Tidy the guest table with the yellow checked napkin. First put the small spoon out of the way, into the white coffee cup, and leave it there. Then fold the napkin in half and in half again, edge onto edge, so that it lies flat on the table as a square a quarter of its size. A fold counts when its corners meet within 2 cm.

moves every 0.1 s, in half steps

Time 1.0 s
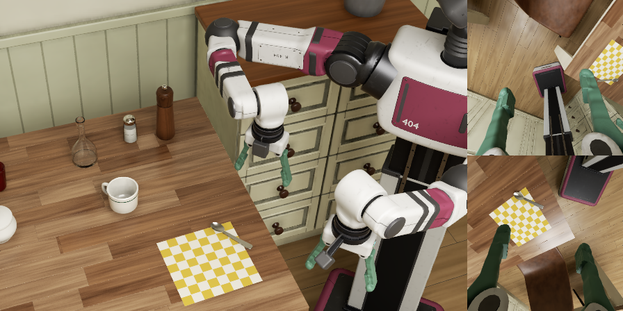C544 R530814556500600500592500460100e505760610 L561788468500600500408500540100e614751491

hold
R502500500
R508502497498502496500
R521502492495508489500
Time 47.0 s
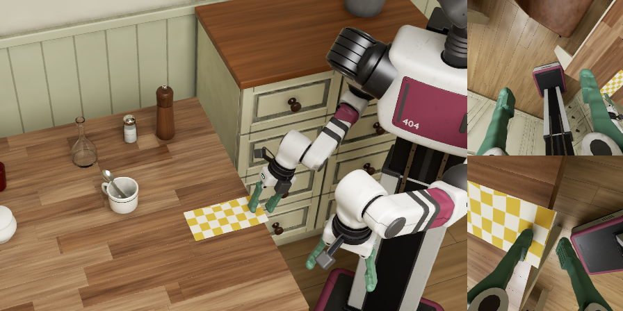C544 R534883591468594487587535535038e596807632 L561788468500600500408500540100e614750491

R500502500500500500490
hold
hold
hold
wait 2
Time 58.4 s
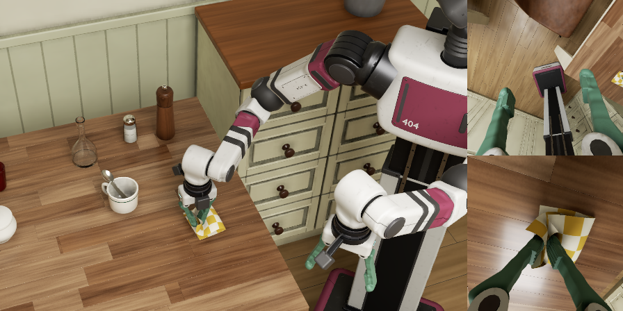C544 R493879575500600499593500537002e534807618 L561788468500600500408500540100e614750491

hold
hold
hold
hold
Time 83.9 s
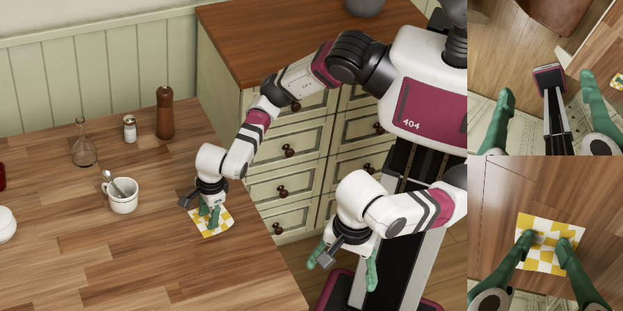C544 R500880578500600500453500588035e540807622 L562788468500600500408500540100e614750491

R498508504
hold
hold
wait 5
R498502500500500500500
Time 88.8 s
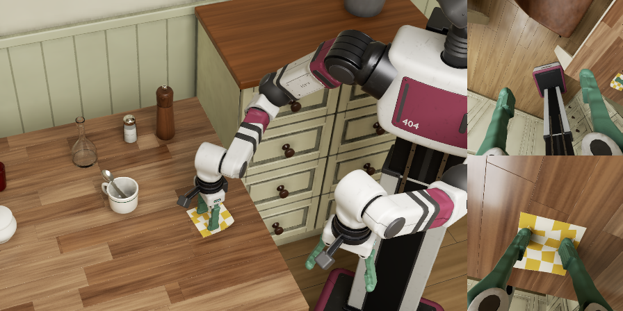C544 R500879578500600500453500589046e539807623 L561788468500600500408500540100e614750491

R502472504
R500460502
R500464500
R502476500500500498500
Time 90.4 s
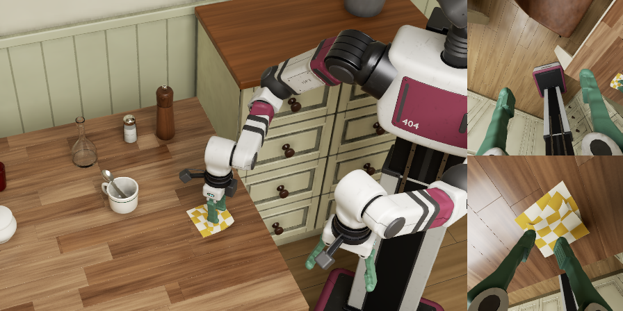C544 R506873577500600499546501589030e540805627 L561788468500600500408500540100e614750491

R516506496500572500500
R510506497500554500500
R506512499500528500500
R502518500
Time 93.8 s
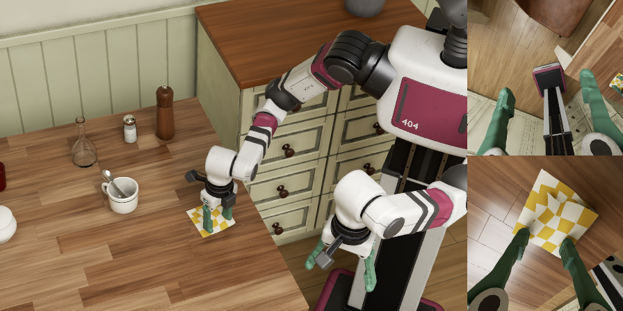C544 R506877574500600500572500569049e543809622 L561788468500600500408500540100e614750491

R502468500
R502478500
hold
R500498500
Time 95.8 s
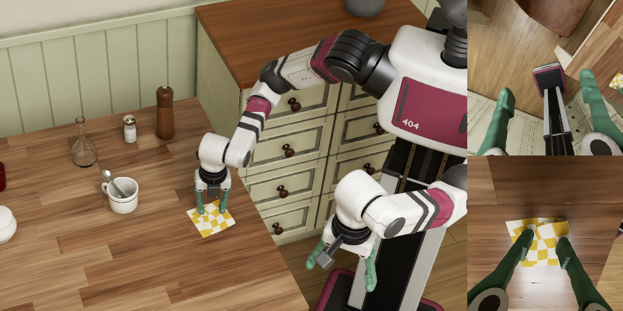C544 R502879585500600500600500510037e540803629 L561788468500600500408500540100e614750491

R502520500
R502512500
R500510500500500500503
R498510500
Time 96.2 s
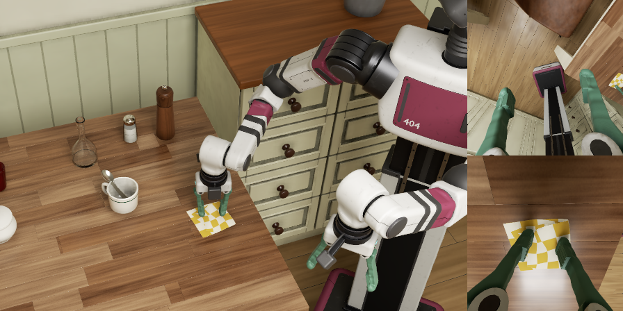C544 R502880584500600500599500510036e541804628 L562788468500600500408500540100e614750491

R496510500500500500507
hold
R496510500500500500507
R496510500
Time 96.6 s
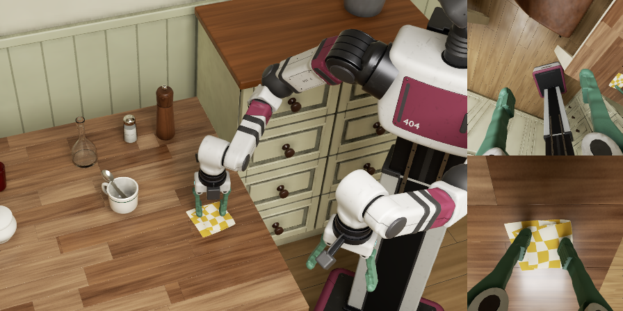C544 R501880584500600500599500510044e540804628 L562788468500600500408500540100e614750491

R496510500500502500505
hold
R498510500500500500505
R496510500
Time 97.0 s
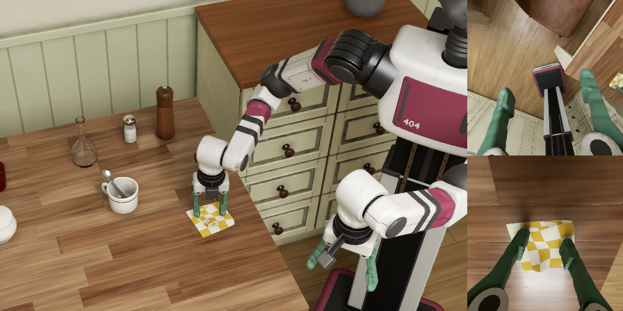C544 R501880584500600500599500510050e540804627 L562788468500600500408500540100e614750491

R496510500500500500505
R496510500
R498510502500502500505
R496510502
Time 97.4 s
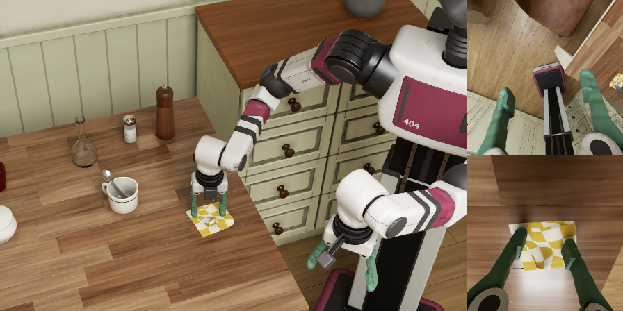C544 R500880584500600500599500510057e539804627 L562788468500600500408500540100e614750491

hold
R498510500
hold
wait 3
R498508500
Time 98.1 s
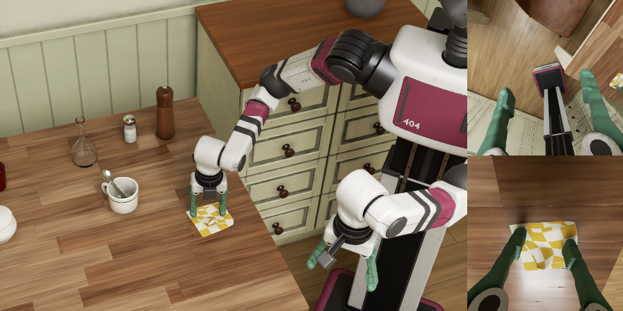C544 R500880584500600500600500510058e539804627 L562788468500600500408500540100e614750491

R498502500
R498492500
R500476500
R500464502
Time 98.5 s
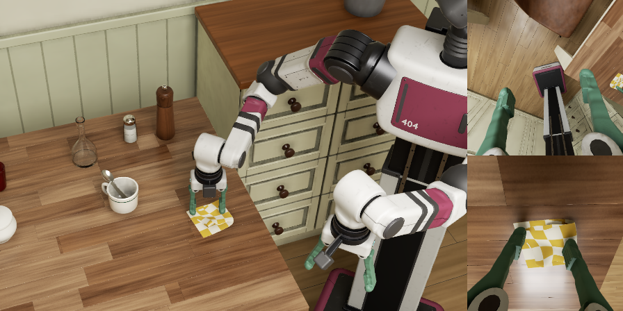C544 R499877584500600500600500510059e538802628 L561788468500600500408500540100e614750491

R502466502
R502478500
R500490498
R500498500
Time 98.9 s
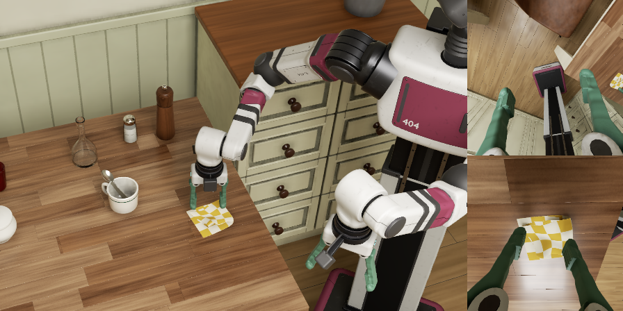C544 R499873584500600500600500510059e535798631 L561788468500600500408500540100e614750491

hold
hold
R498500498498508498461
R496500496498520496500
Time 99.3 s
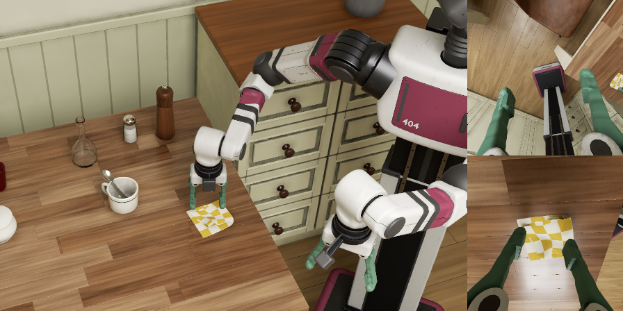C544 R499873584501600499600499505059e535797631 L561788468500600500408500540100e614750491

R495502493497538492500
R493504489493556487500
R491504487492568483500
R489502487492572483500
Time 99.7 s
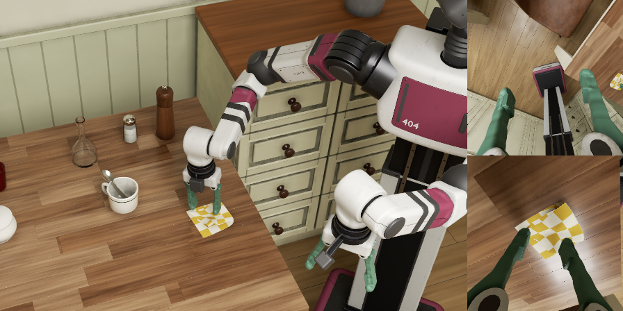C544 R497874582510599492591488461043e531795629 L561788468500600500408500540100e614750491

R489502487492572483500
R491502487492570483500
R491502489493560485500
R495504493495544489500
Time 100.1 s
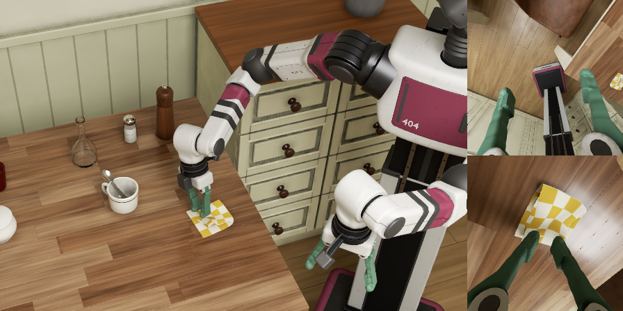C544 R495874579515597480560475424020e528793628 L561788468500600500408500540100e614750491

R496512498497522494500
R500522500494506495500
R502522498494500495500
R500516498494500497500
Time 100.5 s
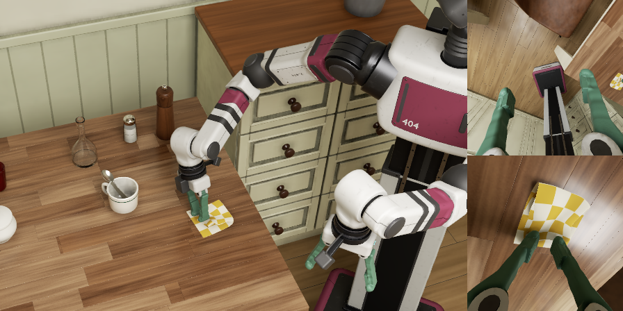C544 R495878579517595475554470421020e529795626 L561788468500600500408500540100e614750491

R500512500494500497500
R500508500496498498504
R502506498502500500500
R502506498506500505509
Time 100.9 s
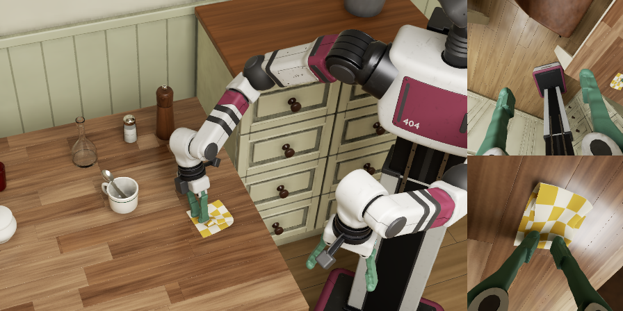C544 R495879579517595475554469422019e529796625 L562788468500600500408500540100e614750491

R504506496508500505500
R505506494510500505514
R505506494509500507500
R502508498511500509509
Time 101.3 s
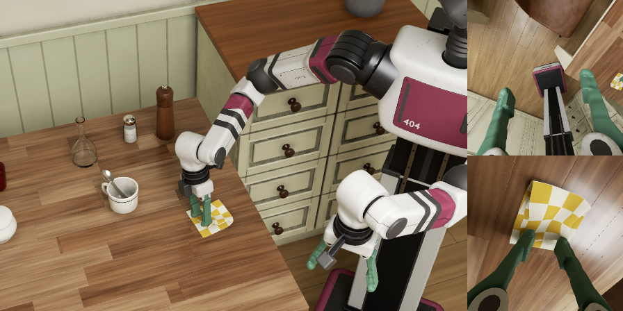C544 R496879577512598482556478420033e531798625 L562788468500600500408500540100e614750491

R502510500513500509500
R500510500515500509505
R502512498517500510500
R502512498517500512505
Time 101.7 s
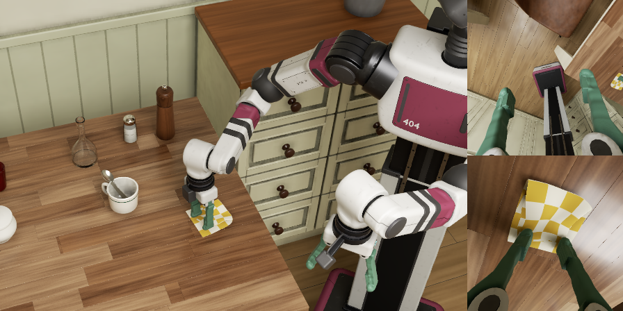C544 R496880576504600494557493418041e534803622 L562788468500600500408500540100e614750491

R502512498513500509500
R502512500509500507504
R502510500
R500510500500500500504
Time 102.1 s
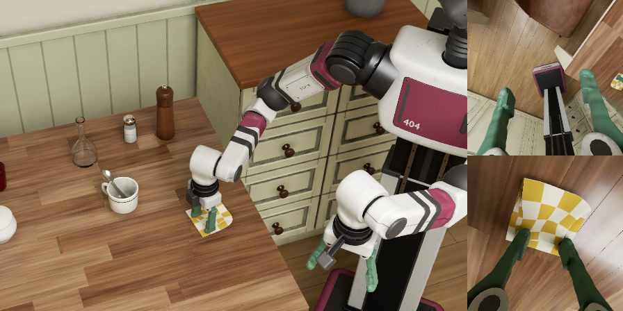C544 R497880576499600500557500418047e537808619 L562788468500600500408500540100e614750491

R502508500
R502508500500502498504
hold
R502508500
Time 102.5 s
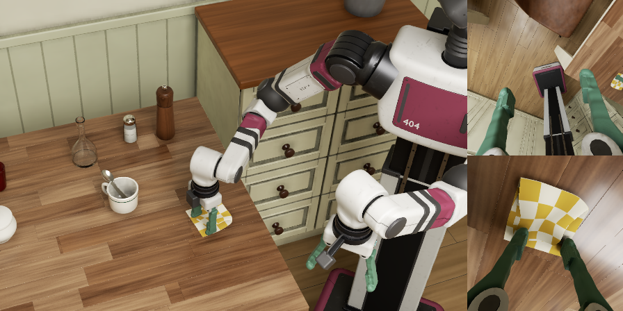C544 R497880575500600501557501418052e538808619 L562788468500600500408500540100e614750491

hold
hold
hold
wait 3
R502500502
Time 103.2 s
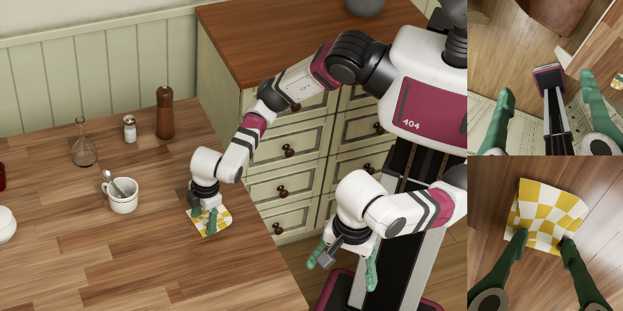C544 R497880575500600501557501418053e538808619 L562788468500600500408500540100e614750491

R502492502
R500476500
R500462500
R500466500
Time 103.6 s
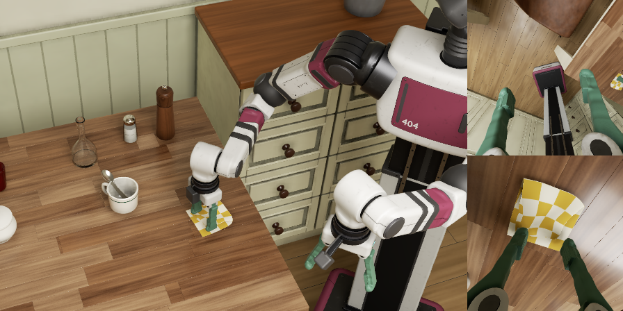C544 R497875575500600500557500418053e536805622 L561788468500600500408500540100e614750491

R502478500
R500490500
hold
hold
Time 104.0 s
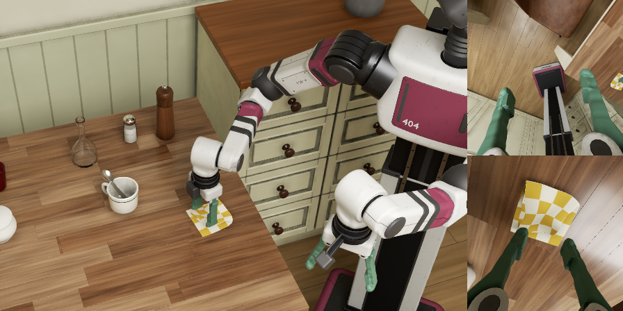C544 R497873575500600500557500418053e534803623 L561788468500600500408500540100e614750491

hold
R502500500500490500485
R504500500500478500500
R506502501500462500500
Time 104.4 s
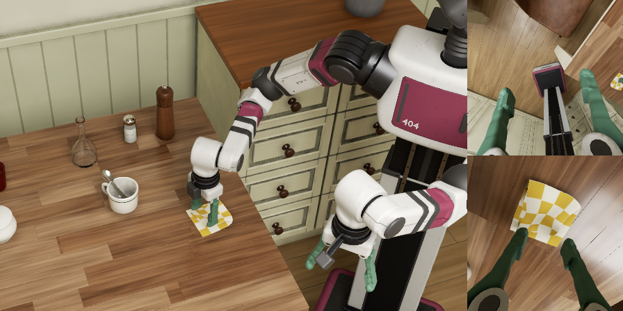C544 R498873575500600500563500423053e534803623 L561788468500600500408500540100e614750491

R508502503500446500500
R512502503500434500500
R514502503500426500500
R514502503500422500500
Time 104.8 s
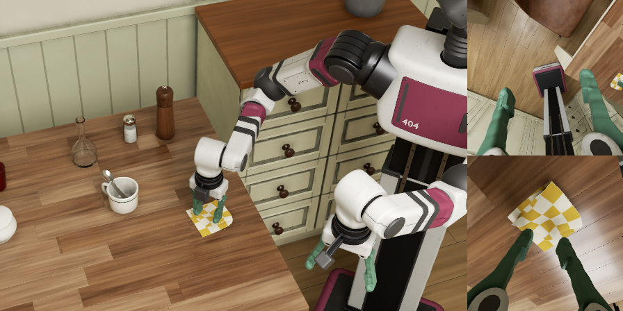C544 R500873576500600500592500462038e536804624 L561788468500600500408500540100e614750491

R512502503500422500500
R512504501498422500500
R512504501498422500500
R512502503500422500500
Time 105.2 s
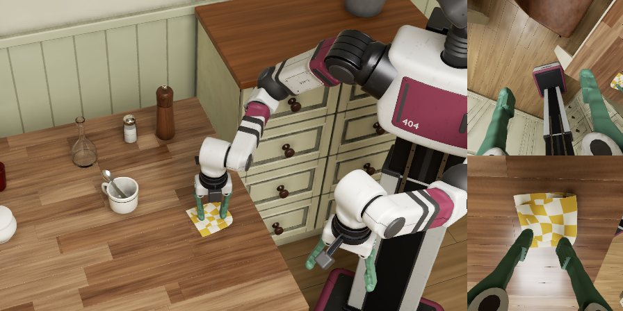C544 R503874576500600499598500521038e538805625 L561788468500600500408500540100e614750491

R512502503500426500500
R510502503500440502500
R508502501500456502500
R504508500500476500500
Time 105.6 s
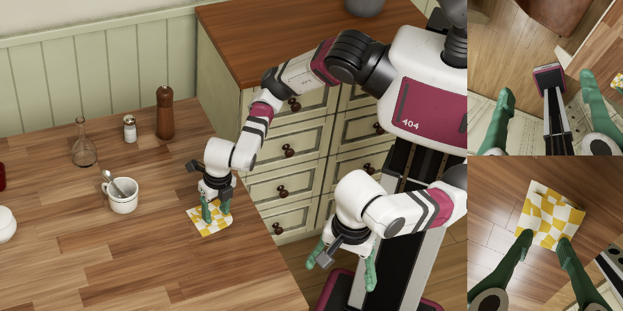C544 R505874577500600500578501563038e541805626 L561788468500600500408500540100e614750491

R502516500
R500522500
R500522500
R500522500
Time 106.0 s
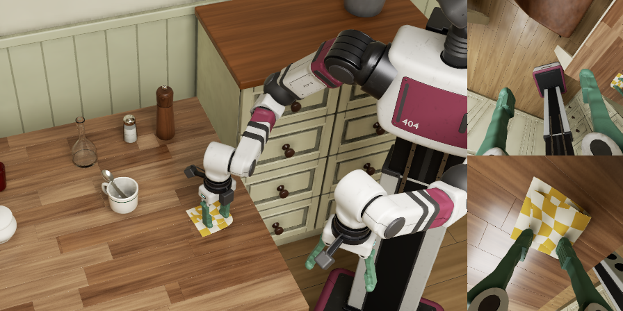C544 R505879577500600499576500565038e543808624 L561788468500600500408500540100e614750491

R502520500
R502512500
R500510500500500500504
R498510498
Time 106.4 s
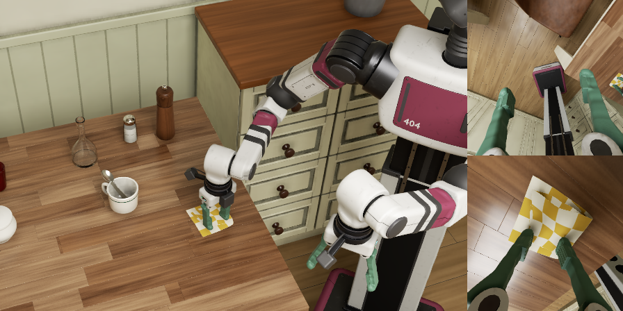C544 R505880577500600500575500566037e543809623 L562788468500600500408500540100e614750491

R496510498500502500507
R496510498498502500500
R496510498498502500510
R496510498
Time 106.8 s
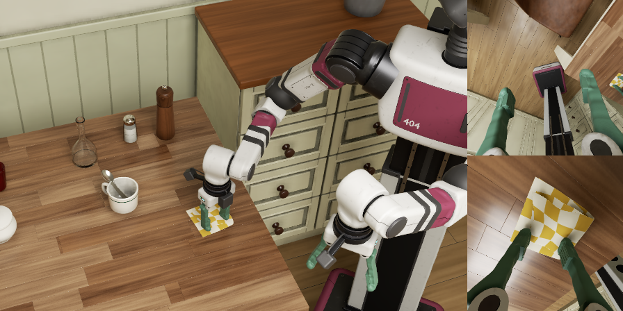C544 R504880576500600500576500565047e543809622 L562788468500600500408500540100e614750491

R498510500500500500504
R498510498498500500500
R498510500498502500504
R498510500
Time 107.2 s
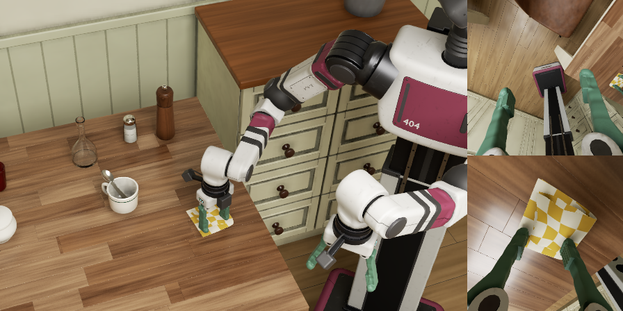C544 R504880576500600500576500566053e542809621 L562788468500600500408500540100e614750491

R498510500498502500504
R498510498
R498510500500500502504
R498510500
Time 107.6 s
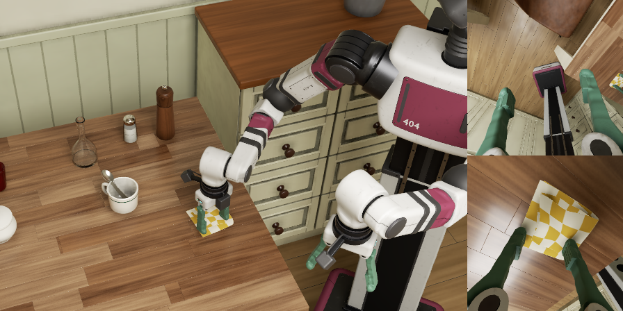C544 R503880575500600501575500566060e541810620 L562788468500600500408500540100e614750491

R500510500498502500500
R500510500
hold
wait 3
R500508500
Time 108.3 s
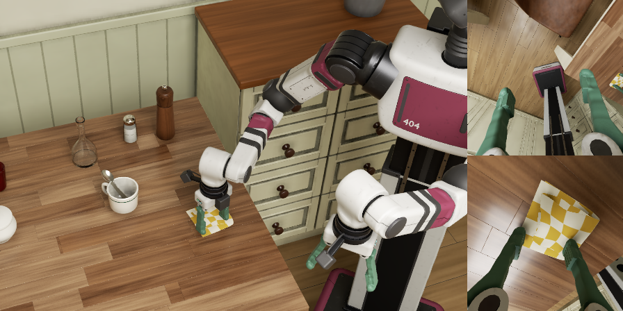C544 R503880575501600501576499565060e541810620 L562788468500600500408500540100e614750491

R500502500
R500492500
R500476500
R502464502
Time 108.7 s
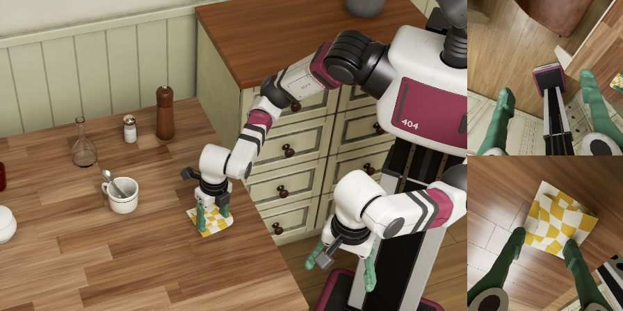C544 R503877575500600500576500565060e540808622 L561788468500600500408500540100e614750491

R502468502
R500478500
hold
R500498500
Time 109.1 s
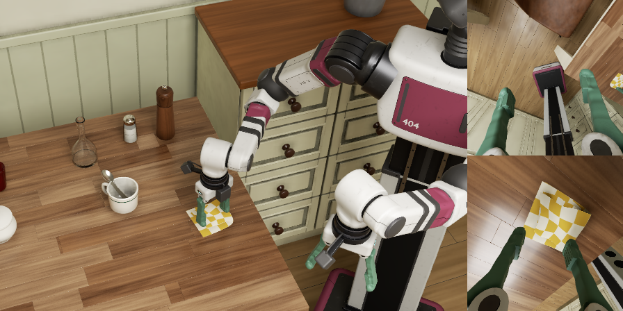C544 R503873575500600500576500565060e538805625 L561788468500600500408500540100e614750491

hold
hold
R500504498500506500460
R500508498500512500460
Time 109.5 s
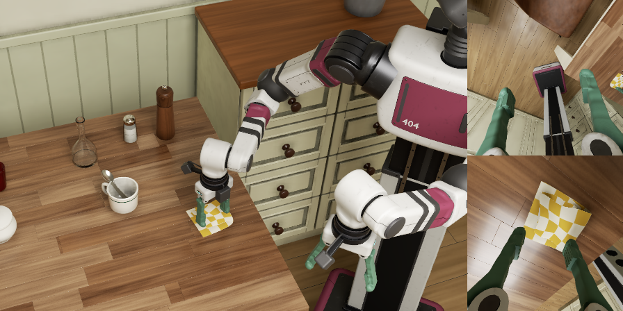C544 R503873575500600500578500562060e538805624 L561788468500600500408500540100e614750491

R498512496500520500460
R499514494500524500500
R500510496500514500500
R500504498500504500460
